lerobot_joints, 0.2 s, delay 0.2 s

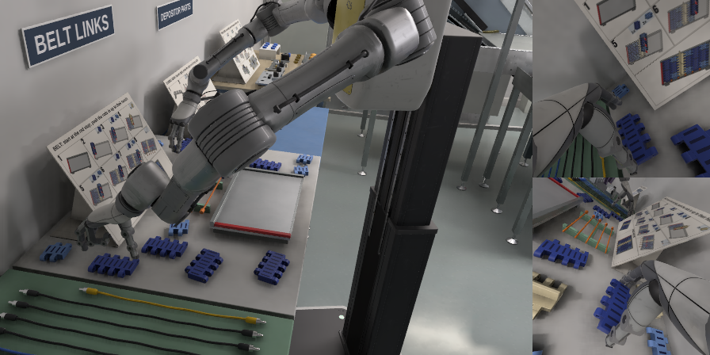R joints 29 72 -61 92 110 -30 -58, 528 -432 51, 1 1 -100, 53 84 2, 96, tips 9 -5 134, 26 108 136, 7 106 135, -11 45 61. L joints 62 45 -108 87 9 -33 101, 667 171 57, 2 0 -100, -96 27 -2, 104, tips 9 10 133, 26 -112 135, 6 -113 135, -11 -43 72. Torso joints 940. Base. Camera 429 1035 729, -12 -87 -48, -99 10 6
{"right_j1.pos": 28.9, "right_j2.pos": 71.6, "right_j3.pos": -61.4, "right_j4.pos": 91.9, "right_j5.pos": 109.6, "right_j6.pos": -29.6, "right_j7.pos": -58.0, "right_grip.pos": 93, "right_thumb_x.pos": 9.5, "right_thumb_y.pos": -5.1, "right_thumb_z.pos": 134.1, "right_index_x.pos": 25.7, "right_index_y.pos": 108.0, "right_index_z.pos": 136.2, "right_middle_x.pos": 6.6, "right_middle_y.pos": 106.3, "right_middle_z.pos": 135.3, "right_ring_x.pos": -11.0, "right_ring_y.pos": 45.4, "right_ring_z.pos": 60.7, "left_j1.pos": 61.9, "left_j2.pos": 44.9, "left_j3.pos": -108.3, "left_j4.pos": 87.0, "left_j5.pos": 8.5, "left_j6.pos": -32.9, "left_j7.pos": 101.4, "left_grip.pos": 100, "left_thumb_x.pos": 8.7, "left_thumb_y.pos": 10.1, "left_thumb_z.pos": 133.0, "left_index_x.pos": 25.9, "left_index_y.pos": -112.4, "left_index_z.pos": 134.9, "left_middle_x.pos": 6.5, "left_middle_y.pos": -112.6, "left_middle_z.pos": 135.3, "left_ring_x.pos": -11.2, "left_ring_y.pos": -43.4, "left_ring_z.pos": 71.9, "t1.pos": 940.2, "forward.pos": 0.0, "left.pos": 0.0, "turn_left.pos": 0.0}

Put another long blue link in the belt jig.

{"right_j1.pos": 27.5, "right_j2.pos": 73.9, "right_j3.pos": -69.8, "right_j4.pos": 106.5, "right_j5.pos": 71.0, "right_j6.pos": -16.8, "right_j7.pos": -13.2, "right_grip.pos": 78, "right_thumb_x.pos": 8.5, "right_thumb_y.pos": 6.3, "right_thumb_z.pos": 135.9, "right_index_x.pos": 25.6, "right_index_y.pos": 106.5, "right_index_z.pos": 136.8, "right_middle_x.pos": 6.4, "right_middle_y.pos": 99.1, "right_middle_z.pos": 135.1, "right_ring_x.pos": -11.0, "right_ring_y.pos": 46.8, "right_ring_z.pos": 60.2, "left_j1.pos": 62.0, "left_j2.pos": 45.0, "left_j3.pos": -108.4, "left_j4.pos": 87.2, "left_j5.pos": 8.6, "left_j6.pos": -33.0, "left_j7.pos": 101.3, "left_grip.pos": 100, "left_thumb_x.pos": 8.8, "left_thumb_y.pos": 9.9, "left_thumb_z.pos": 133.1, "left_index_x.pos": 25.9, "left_index_y.pos": -112.5, "left_index_z.pos": 134.8, "left_middle_x.pos": 6.5, "left_middle_y.pos": -112.5, "left_middle_z.pos": 135.3, "left_ring_x.pos": -10.9, "left_ring_y.pos": -43.3, "left_ring_z.pos": 71.5, "t1.pos": 939.2, "forward.pos": 0.0, "left.pos": 0.0, "turn_left.pos": 0.0}
